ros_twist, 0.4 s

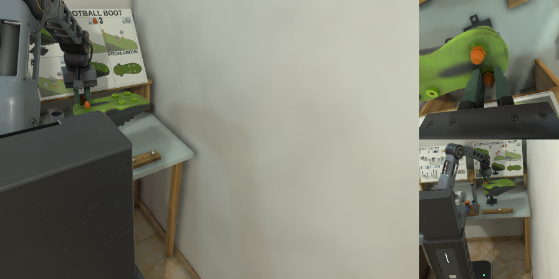R 443 -267 214, 0 0 -100, 19 98 0, 19. Base. Camera -442 12 689, 57 -60 -57, -65 -75 14

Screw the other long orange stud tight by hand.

twist: {linear: {x: 0.000, y: 0.000, z: 0.000}, angular: {x: 0.00, y: 0.00, z: -0.28}}
gripper: {position: 0.031}
cmd_vel: {linear: {x: 0.000, y: 0.000}, angular: {z: 0.000}}
